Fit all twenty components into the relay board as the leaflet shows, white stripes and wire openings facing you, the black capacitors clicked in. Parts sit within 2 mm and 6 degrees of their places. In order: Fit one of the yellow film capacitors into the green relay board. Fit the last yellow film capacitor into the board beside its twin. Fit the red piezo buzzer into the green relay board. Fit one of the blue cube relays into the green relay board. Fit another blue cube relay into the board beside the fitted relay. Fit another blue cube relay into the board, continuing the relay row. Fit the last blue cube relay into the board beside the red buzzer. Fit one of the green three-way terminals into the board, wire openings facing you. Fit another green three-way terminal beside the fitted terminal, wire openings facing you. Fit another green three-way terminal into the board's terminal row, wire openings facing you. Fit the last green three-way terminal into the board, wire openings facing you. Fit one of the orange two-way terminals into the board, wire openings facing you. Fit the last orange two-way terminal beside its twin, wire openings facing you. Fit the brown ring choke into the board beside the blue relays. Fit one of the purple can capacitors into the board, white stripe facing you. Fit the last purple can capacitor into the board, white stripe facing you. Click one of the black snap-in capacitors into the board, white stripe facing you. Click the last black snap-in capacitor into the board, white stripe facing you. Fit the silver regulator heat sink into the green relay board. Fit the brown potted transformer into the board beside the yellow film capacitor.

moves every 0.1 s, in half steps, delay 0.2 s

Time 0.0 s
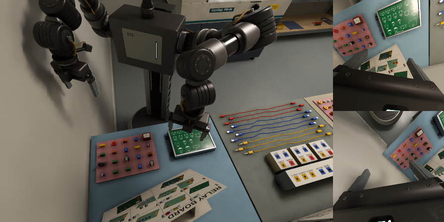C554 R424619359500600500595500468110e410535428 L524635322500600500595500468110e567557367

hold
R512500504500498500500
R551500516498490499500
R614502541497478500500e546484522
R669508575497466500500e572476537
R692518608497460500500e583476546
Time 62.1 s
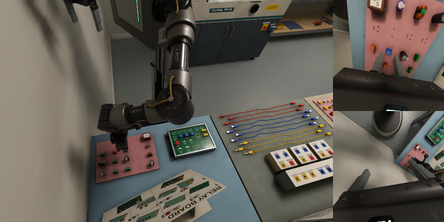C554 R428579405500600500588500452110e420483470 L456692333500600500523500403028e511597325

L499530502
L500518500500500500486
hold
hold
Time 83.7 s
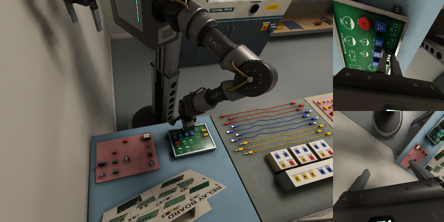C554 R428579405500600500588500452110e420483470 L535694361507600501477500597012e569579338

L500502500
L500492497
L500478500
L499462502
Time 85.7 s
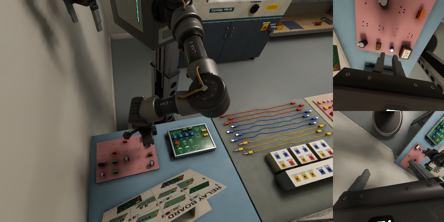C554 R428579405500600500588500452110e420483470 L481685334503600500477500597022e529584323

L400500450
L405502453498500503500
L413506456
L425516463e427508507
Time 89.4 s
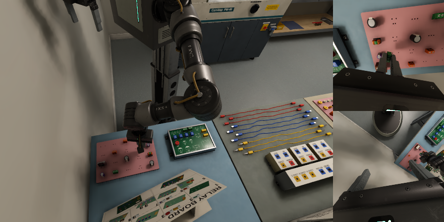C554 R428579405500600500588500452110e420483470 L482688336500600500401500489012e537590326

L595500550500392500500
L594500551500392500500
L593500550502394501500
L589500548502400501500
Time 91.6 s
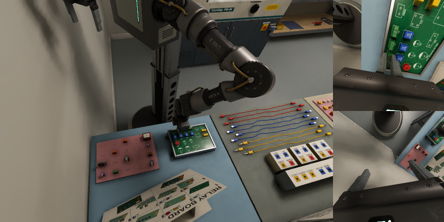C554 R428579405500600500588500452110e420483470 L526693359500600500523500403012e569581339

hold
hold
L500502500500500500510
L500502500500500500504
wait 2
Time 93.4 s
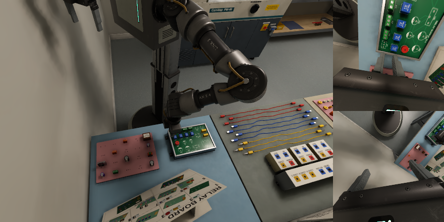C554 R428579405500600500588500452110e420483470 L512687349500600500523500403022e561583334

L404500435
L402500434e412516474
L401500432e410512477
L402498431e409510481
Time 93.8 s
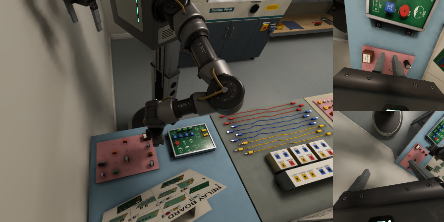C554 R428579405500600500588500452110e420483470 L490687334500600501523501403022e541589327

L402500434e410510487
L405498433
L408500436
L413500439
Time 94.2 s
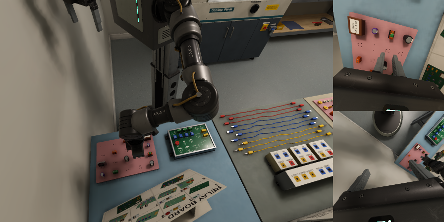C554 R428579405500600500588500452110e420483470 L470688320500600501523501403022e522591324

L424508448
L437516457
L457520470
L474514481
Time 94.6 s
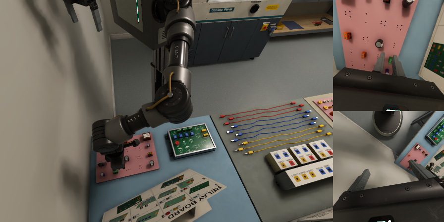C554 R428579405500600500588500452110e420483470 L455688310500600501523501403022e507593324

L488508489
L494504495
hold
hold
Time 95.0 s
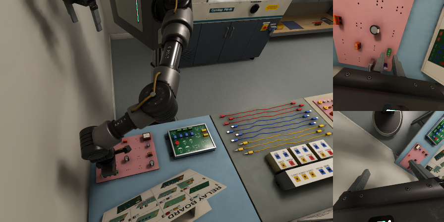C554 R428579405500600500588500452110e420483470 L448691305500600500523500403022e498595326

hold
L500512500
L501524498
L501534498
L500536500
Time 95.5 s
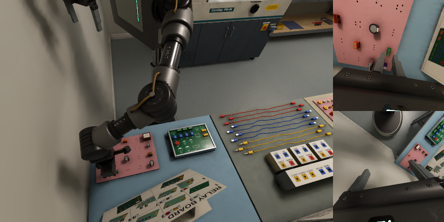C554 R428579405500600500588500452110e420483470 L448693305500600500523500403022e497596327

L499528502
L500516500500500500487
L500506500
hold
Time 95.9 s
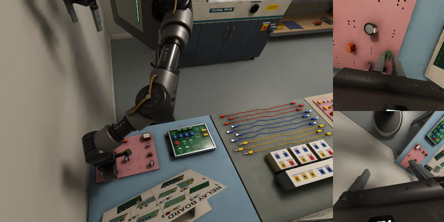C554 R428579405500600500588500452110e420483470 L448699305500600500523500403022e495599328

hold
L499498502
L499486502
L502470501
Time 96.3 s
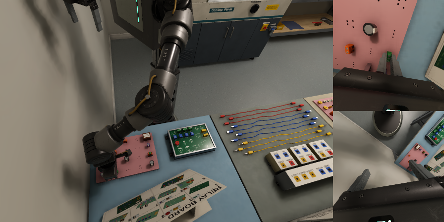C554 R428579405500600500588500452110e420483470 L448699305500600500523500403012e495599328

L508456506500508500500
L518450513500520500500e534462481
L532464524500542500500
L549484535500562500500
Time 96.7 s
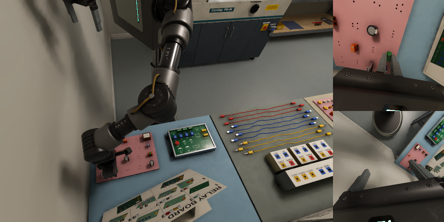C554 R428579405500600500588500452110e420483470 L449692306500600500517500401012e500594326

L567498548500582500500
L575500557500596500500
L581500562501604498500
L583500563501606498500
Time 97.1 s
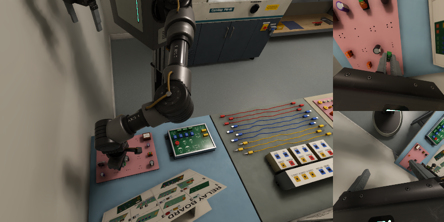C554 R428579405500600500588500452110e420483470 L459690313500600499473499404012e509591323

L581500562503606500500e574476501
L580500563503606500500
L580498563500606500500
L581500562500608500500
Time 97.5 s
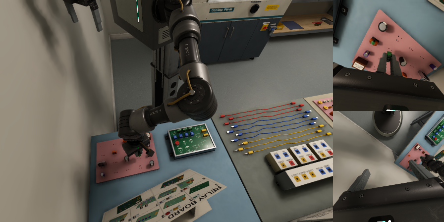C554 R428579405500600500588500452110e420483470 L476690325500600500415500448012e525588323

L583500560500606500500
L581500562500606500500
L581500562500606500500
L581500562501606498500
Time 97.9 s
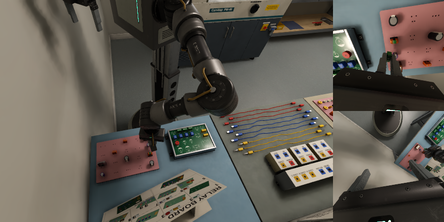C554 R428579405500600500588500452110e420483470 L495690340500600499404500529012e543585326

L577500558501600498500e559486522
L569500555502592501500e553482523
L557500543502576501500e548488523
L546502535500560500500
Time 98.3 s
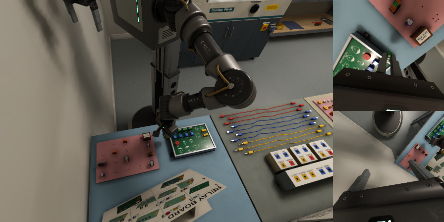C554 R428579405500600500588500452110e420483470 L511690351500600500445500584012e556582331

L530506523500540500500
L518510513500526500500
L508510506
L502508501500504500500
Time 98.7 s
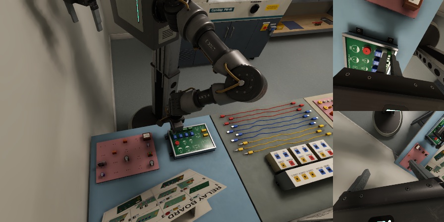C554 R428579405500600500588500452110e420483470 L518691356500600500473500596012e561581334

hold
L499502502
hold
hold
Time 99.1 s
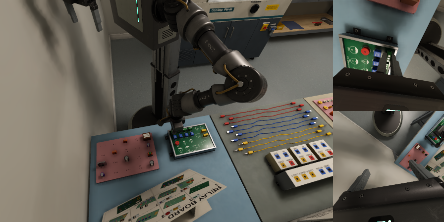C554 R428579405500600500588500452110e420483470 L518692357500600500477500597012e561582334

L500500500
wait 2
L502500501
hold
L502502501
L500506500
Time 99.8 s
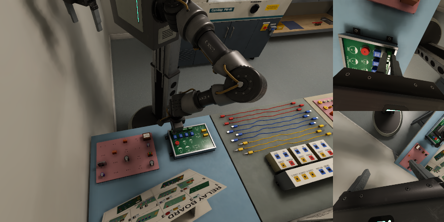C554 R428579405500600500588500452110e420483470 L518692357500600500477500597012e562582334

L500510500
L500512500
hold
hold
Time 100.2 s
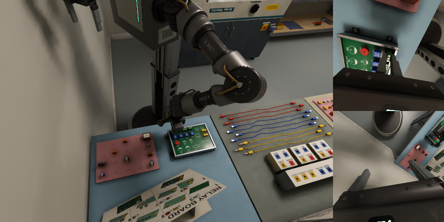C554 R428579405500600500588500452110e420483470 L518694357500600500476500597012e561583334

hold
hold
L500504500500500500510
L500504500500500500504
hold
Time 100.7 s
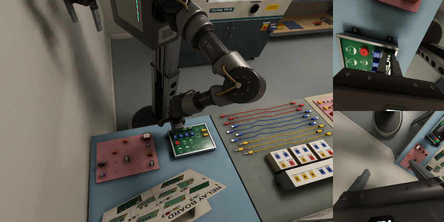C554 R428579405500600500588500452110e420483470 L518694357500600500476500597012e561583334

hold
hold
hold
L499490502
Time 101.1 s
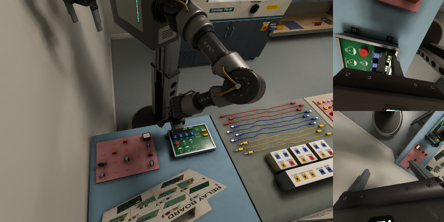C554 R428579405500600500588500452110e420483470 L518695357500600500476500597016e561583334

L496478499
L484468498
L469466494
L446474492500500500506
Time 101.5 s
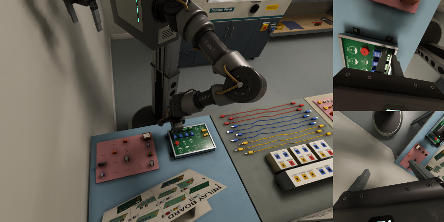C554 R428579405500600500588500452110e420483470 L518692357500600500476500597016e561582334

L422486484
L406496482e402518461
L396500479
L391500478
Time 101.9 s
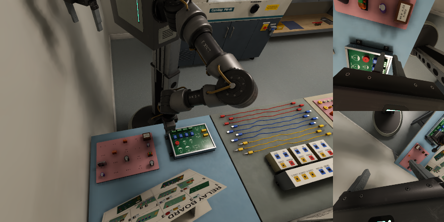C554 R428579405500600500588500452110e420483470 L503687354499600500476500597022e549584328

L390500480
L392500481
L392500481
L396500482
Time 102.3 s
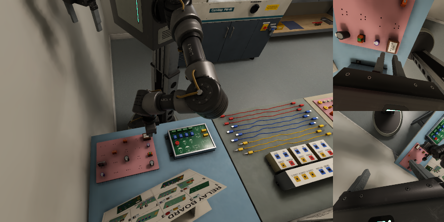C554 R428579405500600500588500452110e420483470 L484687350500600500477500597022e532586324

L402500481
L415506483e420502503
L432516487
L452518491
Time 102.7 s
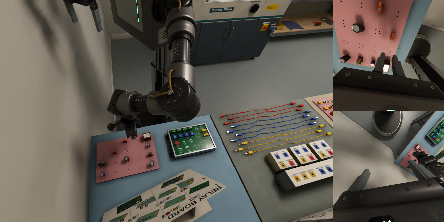C554 R428579405500600500588500452110e420483470 L461688346500600500476500597022e509588323

L471514495
L484508498
L493504500
L498502499
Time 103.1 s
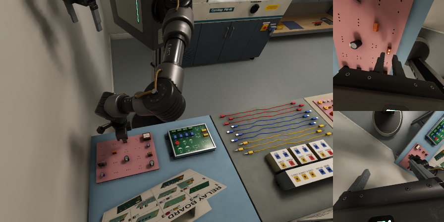C554 R428579405500600500588500452110e420483470 L454691345500600500477500597022e501590324

hold
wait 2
L499512502
L499526502
L500536500
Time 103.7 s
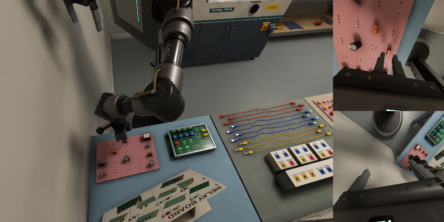C554 R428579405500600500588500452110e420483470 L454691345500600500476500597022e501590324

L501536498
L500526500
L500516500500500500487
hold
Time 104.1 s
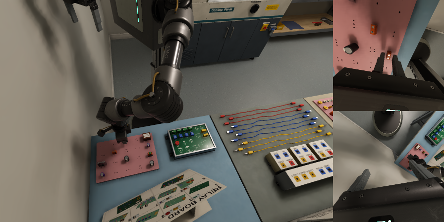C554 R428579405500600500588500452110e420483470 L453697345500600500476500597022e500594325

hold
hold
L500498500
L500486500
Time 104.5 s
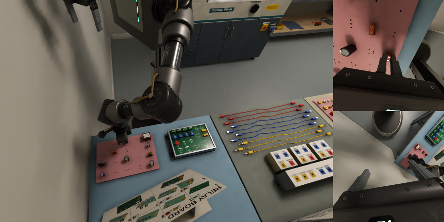C554 R428579405500600500588500452110e420483470 L453699345500600500476500597012e500595326

L502470501
L510448503500492500500
L522434504500482500500
L543446510500464500500
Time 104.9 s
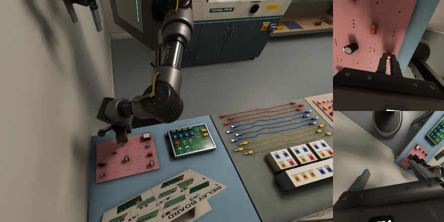C554 R428579405500600500588500452110e420483470 L454696345500600500476500597012e501594325

L564470515500446500500
L588490519501426498500e576492495
L604496521501412498500
L610500523500406500500
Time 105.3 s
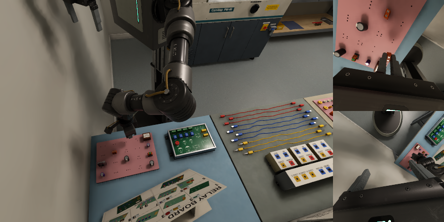C554 R428579405500600500588500452110e420483470 L466686347500600500443500582012e514588322

L609500525500406500500
L609500525500406500500
L609500525500406500500
L612500524501404498500
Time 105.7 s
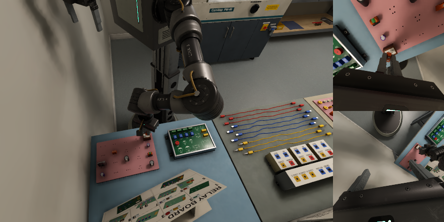C554 R428579405500600500588500452110e420483470 L488686352500600500405500530012e535587325

L612500524501404498500
L612500524500404500500
L609500525500406500500
L609500525500406500500
